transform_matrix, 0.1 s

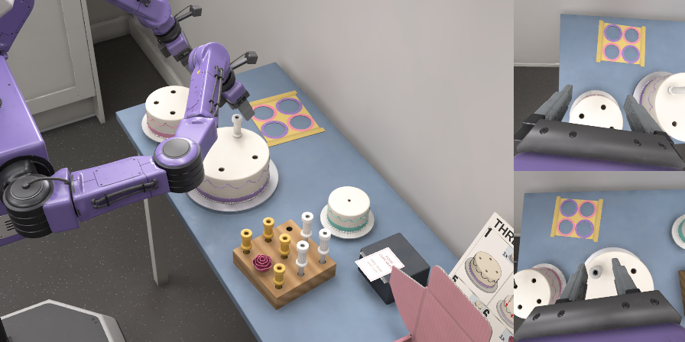R 637 12 190, 43 10 -90, 23 -97 0, 46. L 609 239 183, 46 -7 -88, -15 -99 0, 94. Base. Camera -41 -1410 1474, 33 65 -69, 89 -45 1
right matrix: 0.871 0.232 0.434 0.637 0.208 -0.973 0.103 0.012 0.446 0.000 -0.895 0.190; gripper: 0.046
left matrix: 0.874 -0.152 0.461 0.609 -0.134 -0.988 -0.071 0.239 0.467 0.000 -0.884 0.183; gripper: 0.094
base: 0.000 0.000 0.000

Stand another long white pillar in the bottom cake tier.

right matrix: 0.881 0.198 0.429 0.638 0.178 -0.980 0.087 -0.049 0.438 0.000 -0.899 0.198
left matrix: 0.874 -0.151 0.461 0.609 -0.134 -0.988 -0.070 0.238 0.467 0.000 -0.884 0.183
